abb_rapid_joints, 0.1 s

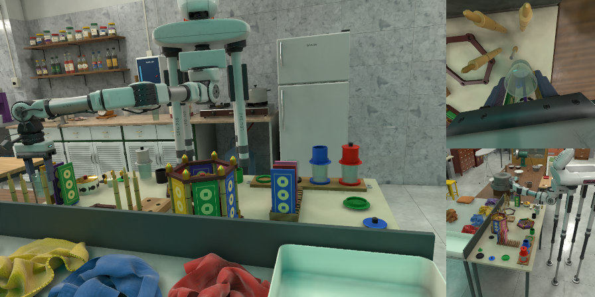R joints 27 93 96 56 84 87 107, 625 -548 130, 0 0 -100, -16 -99 0, 58. Torso joints 651. Base. Camera 1581 83 416, -97 -2 -24, 0 100 -8
MoveAbsJ [27.2,93.5,96.1,56.0,84.0,86.9,106.6], vmax, fine, tool0;
g_MoveTo 58.1;
Set_torso [650.8];
Set_base [0.0,0.0,0.0];

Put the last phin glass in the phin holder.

MoveAbsJ [27.2,95.6,95.0,55.7,82.8,89.1,106.8], vmax, fine, tool0;
g_MoveTo 53.3;
Set_base [-0.1,0.0,0.0];
